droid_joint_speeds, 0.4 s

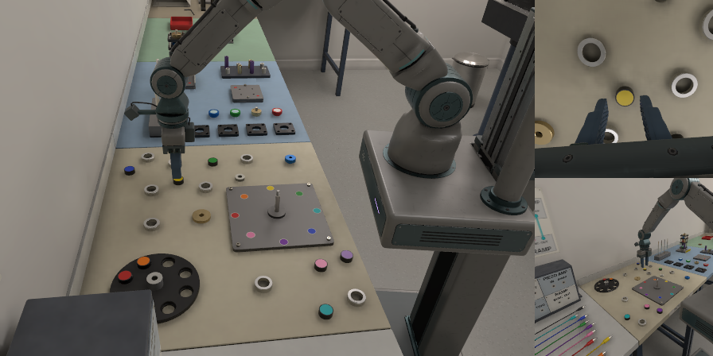R joints -1 45 2 92 -1 43 -7, 624 23 893, 0 1 -100, 17 -98 -1, 37. Torso joints 555. Base. Camera 414 880 1490, 0 -81 -58, -100 -3 5

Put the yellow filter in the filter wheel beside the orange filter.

[0.01, 0.01, 0.00, 0.00, 0.00, -0.01, -0.01, 0.67, 0.000, 0.000, 0.000, 0.000]
